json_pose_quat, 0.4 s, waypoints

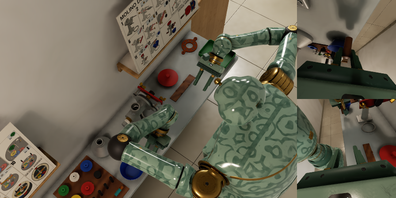R 369 -185 934, 0 79 -61, 100 0 0, 41. L 377 198 871, -1 69 -72, -100 2 2, 25. Base. Camera -8 537 2315, 33 -34 -88, -79 -61 -7
{"right": {"position": [0.369, -0.185, 0.934], "rotation": [0.311, -0.635, -0.635, -0.310], "gripper": 0.041}, "left": {"position": [0.377, 0.198, 0.871], "rotation": [0.260, -0.648, 0.664, 0.270], "gripper": 0.025}, "base": [0.000, 0.000, 0.000]}

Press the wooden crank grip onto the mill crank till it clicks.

{"right": {"rotation": [0.311, -0.636, -0.635, -0.310]}, "left": {"position": [0.398, 0.212, 0.878], "rotation": [0.179, -0.675, 0.689, 0.195], "gripper": 0.000}, "base": [0.000, 0.000, 0.001]}
